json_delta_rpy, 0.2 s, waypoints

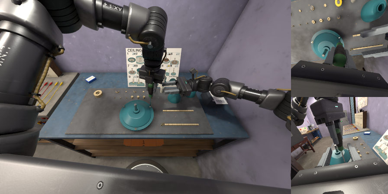R 509 -62 217, -18 98 -6, 98 19 0, 50. L 491 14 220, 0 0 -100, -29 -96 0, 29. Base. Head 6 50. Camera 127 7 587, 64 6 -77, 10 -100 0

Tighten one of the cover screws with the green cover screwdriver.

{"right": {"position": {"x": 0.1, "y": 0.0, "z": -0.1}, "rotation": {"roll": 0.1, "pitch": -0.1, "yaw": 0.1}}, "left": {"position": {"x": -0.7, "y": -1.3, "z": -0.2}, "rotation": {"roll": 0.0, "pitch": 0.0, "yaw": 32.0}, "grip": 0.00}}
